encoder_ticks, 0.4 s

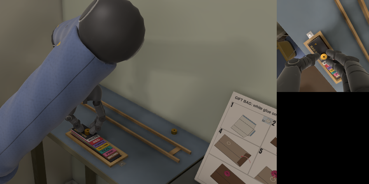R joints 146 25 -114 133 -57 38 -138, 490 -39 56, 1 0 -100, 92 -40 1, 18, tips 0 -21 177, 15 19 178, -15 20 178. Torso joints 386. Base. Camera 90 -1007 775, 46 74 -48, 86 -51 4
3711,2337,754,3560,1400,2476,474,18,0,-21,177,15,19,178,-15,20,178,386,0,0,2048

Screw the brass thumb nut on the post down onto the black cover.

3723,2334,740,3563,1415,2477,162,17,0,-21,176,15,19,178,-15,19,178,386,0,0,2048
